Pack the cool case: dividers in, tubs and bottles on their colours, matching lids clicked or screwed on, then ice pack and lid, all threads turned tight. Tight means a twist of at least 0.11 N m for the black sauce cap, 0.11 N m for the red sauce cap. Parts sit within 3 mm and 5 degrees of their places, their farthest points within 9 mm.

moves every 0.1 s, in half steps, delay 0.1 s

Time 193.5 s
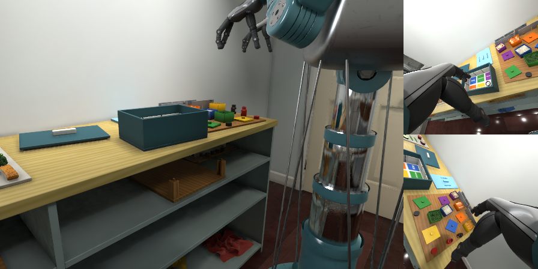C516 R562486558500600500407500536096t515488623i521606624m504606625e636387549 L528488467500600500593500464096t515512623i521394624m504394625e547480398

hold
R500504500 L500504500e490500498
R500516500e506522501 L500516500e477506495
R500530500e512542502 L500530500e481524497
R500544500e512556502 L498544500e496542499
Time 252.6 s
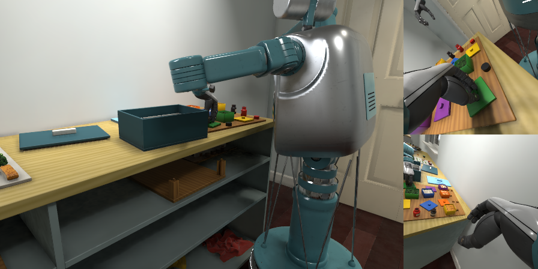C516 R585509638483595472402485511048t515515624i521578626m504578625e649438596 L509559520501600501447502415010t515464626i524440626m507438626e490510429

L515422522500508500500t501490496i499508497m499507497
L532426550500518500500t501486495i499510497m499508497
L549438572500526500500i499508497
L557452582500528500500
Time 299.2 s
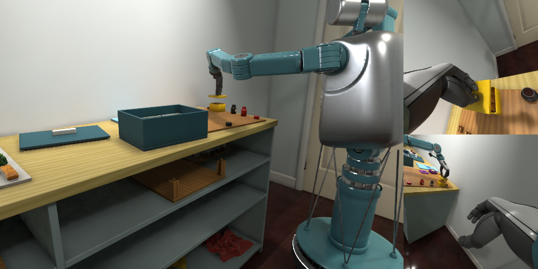C516 R679509664477595477407485533048t515515624i521578626m504578625e731438609 L523542611500600501483501401008t515465625i524444625m506441625e541505521

L500544502498494500500
L500530500500498500500
L500520498
L500514500
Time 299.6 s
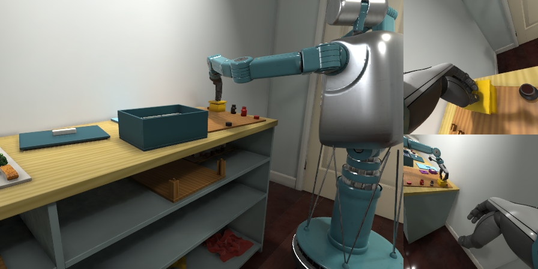C516 R679509664477595477407485533048t515515624i521578626m504578625e731438609 L523549611500600500486500401008t515465625i524444625m506441625e541508521

L500512500
L500512500
L500514500
L500522500
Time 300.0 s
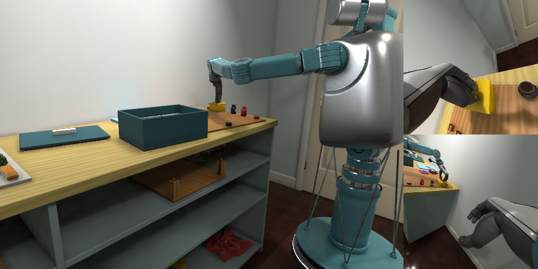C516 R679509664477595477407485533048t515515624i521578626m504578625e731438609 L523552611500600500486500401008t515465625i524444625m506441625e541509521

L500530500t501487496
L500536500t501486495i498506498m500506497
L500538498t502485495i498507497
L498534498i498507498
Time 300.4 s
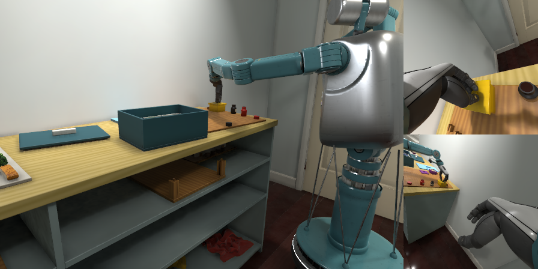C516 R679509664476595477407485533048t515515624i521578626m504578625e731438609 L523552611499600501486501401008t514466624i524445625m506441625e541510521

L498522498
L498508498
L498496498
L498482498
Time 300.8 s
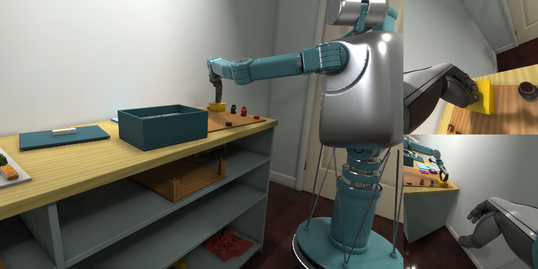C516 R679509664477595477407485533048t515515624i521578626m504578625e731439609 L523552611500600500486500401008t514465624i524445626m506441625e541510521

L500468498
L502464500t501490497i499506497m500505498
L500472500e496480501
L500480500t501489497i499506498
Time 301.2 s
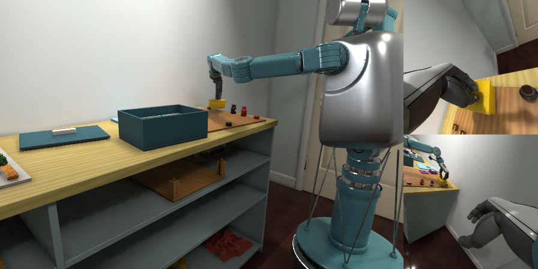C516 R679509664477595477407485533048t515515624i521578626m504578625e731438609 L523547611500600500486500401008t515465624i524444626m506441625e541508521

L500490500t502487496m500506498
Lt502486496i498507498
Lm499507497
Lt502486496i498508497
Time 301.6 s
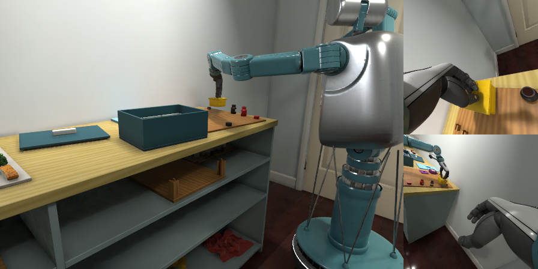C516 R679509664477595477407485533048t515515624i521578626m504578625e731438609 L523545611500600500486500401008t515465624i524444626m507441626e541506521

hold
Lm500507497
L497496490500496500500
L490492475500492500500
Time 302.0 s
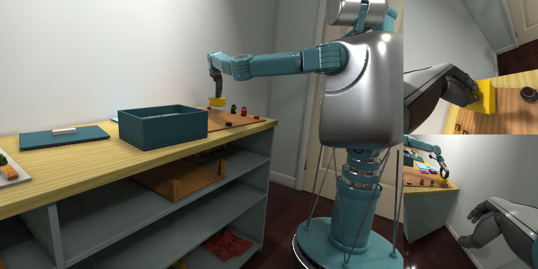C516 R679509664477595477407485533048t515515624i521578626m504578625e731438609 L523545611500600500486500401007t515465624i525445626m506441625e541506521

L483488454500486500500
L476482433500480500500
L471478413500474500500
L465474402500470500500
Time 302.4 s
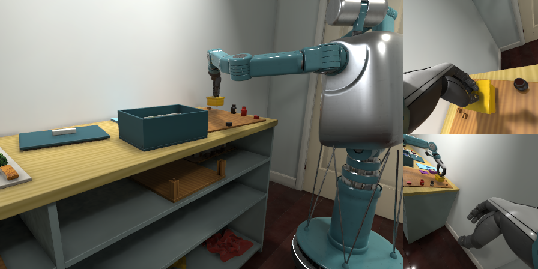C516 R679509664477595477407485533048t515515624i521578626m504578625e731439609 L520542602499600500496500400007t515465625i525445625m506441625e538505511

L464474396500468498500
L464472394500468498500
L464472394500468500500
L462472394500466500500
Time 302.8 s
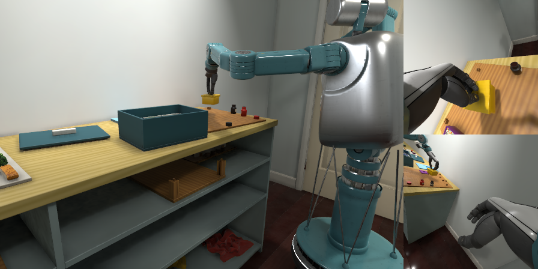C516 R679509664477595477407485533048t515515624i521578626m504578625e731439609 L511536578500600500521500402007t515465625i525445625m506441625e536503490

L462474394500466498500
L464472394500468498500
L464472394500468500500
L464472394500468500500
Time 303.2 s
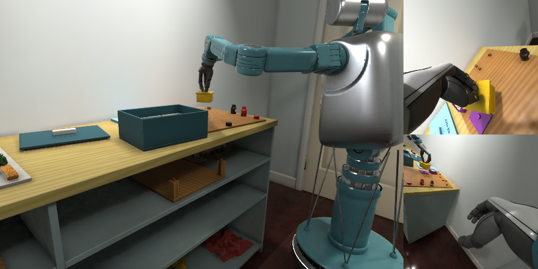C516 R679509664477595477407485533048t515515624i521578626m504578625e731439609 L503530556500600501544501410007t515465625i525445625m506441625e539499471

L462474396500468500500
L462474394500468500500
L464476394500468500500
L464478394500466500500
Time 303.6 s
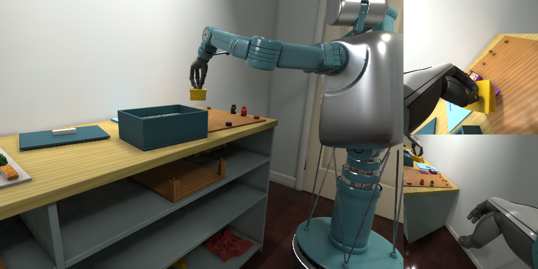C516 R679509664477595477407485533048t515515624i521578626m504578625e731439609 L495525534500600501564501423007t515465625i525445625m506441625e546494456

L462482392498466500500e534492455
L462486392498466500500
L462490392500466500500
L462494392500466500500
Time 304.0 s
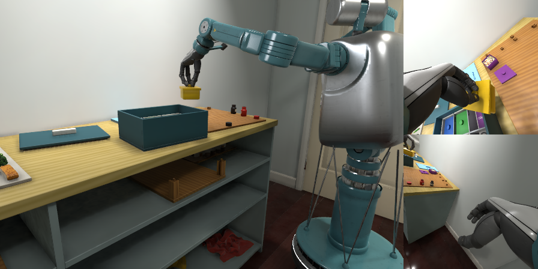C516 R679509664477595477407485533048t515515624i521578626m504578625e731438609 L487522511499600501581501441007t515465625i525445625m506441625e554491446

L462494392500466500500
L462494392500466500500
L464498394500468500500
L467502400498470500500
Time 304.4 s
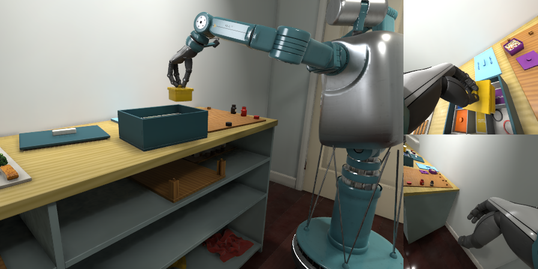C516 R679509664477595477407485533048t515515624i521578626m504578625e731438609 L479521489500600502593501462007t515465625i525445625m506441625e560489440

L471508415498474500500
L476514433500478502500
L483520454500486502500
L492522475498492500500
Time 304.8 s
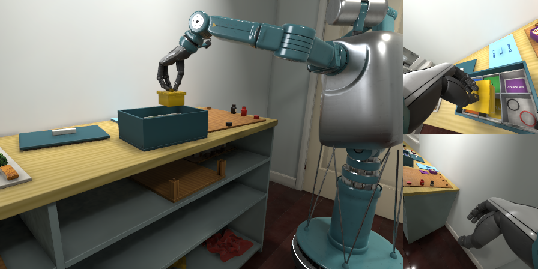C516 R679509664477595477407485533048t515515624i521578626m504578625e731438609 L474522473499600501598501478007t515465625i525445625m506441625e562488437

L496518488
hold
hold
hold
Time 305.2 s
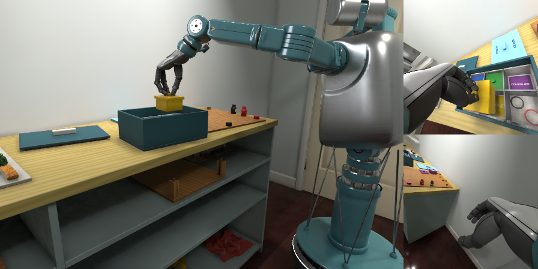C516 R679509664477595477407485533048t515515624i521578626m504578625e731438609 L472526470499600501598501481007t515465625i525445625m506441625e563488437

hold
L502520502500504500500
L502542502500506500500e505510495
L502552500e503512495
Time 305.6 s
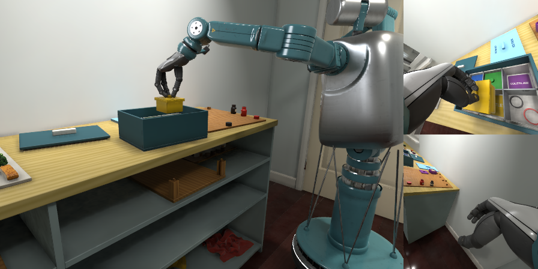C516 R679509664477595477407485533048t515515624i521578626m504578625e731438609 L473529470499600500598501480007t515465625i525445625m506441625e563488437

L500554500500502500500
L500552500
L500550500
L500546502
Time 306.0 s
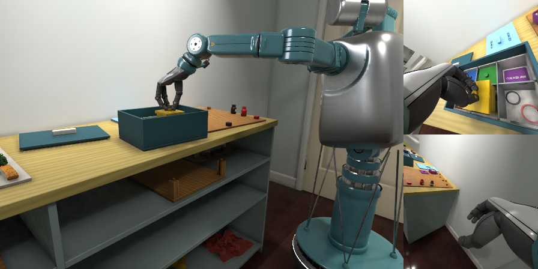C516 R679509664477595477407485533048t515515624i521578626m504578625e731438609 L473540470499600500598501478007t515465625i525445625m506441625e563490436

L502542502
L502534500
L500528500
L500524500
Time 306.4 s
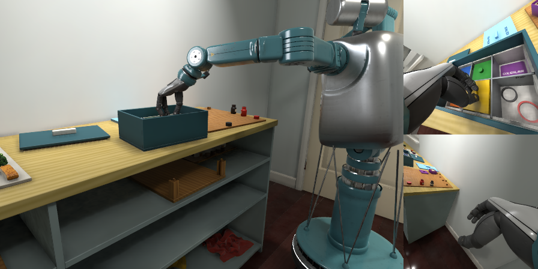C516 R679509664477595477407485533048t515515624i521578626m504578625e731438609 L473548470499600500598501478007t515465625i525445625m506441625e563490436

L500520500
L500512500
L500506500
hold
